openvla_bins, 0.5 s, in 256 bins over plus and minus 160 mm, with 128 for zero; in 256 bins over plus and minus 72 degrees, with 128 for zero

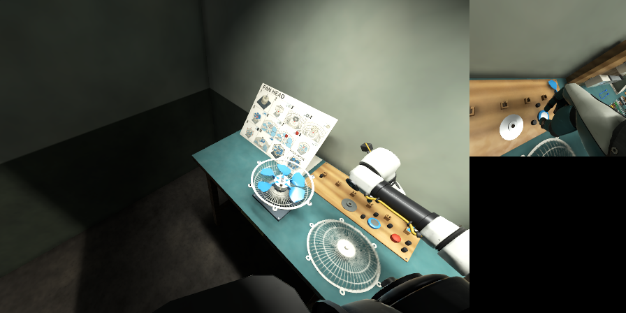R 504 156 690, -6 70 71, 100 9 -1, 5, tips 15 32 124, 16 62 125, 7 43 74, -9 40 66, -21 39 59. Base. Head -15 46. Camera 708, 0 -69 -72

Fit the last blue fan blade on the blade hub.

216 174 122 144 177 160 13 128 128 128 128 128 128 128 128 128 128 128 128 128 128 128 128 128 128 128 128
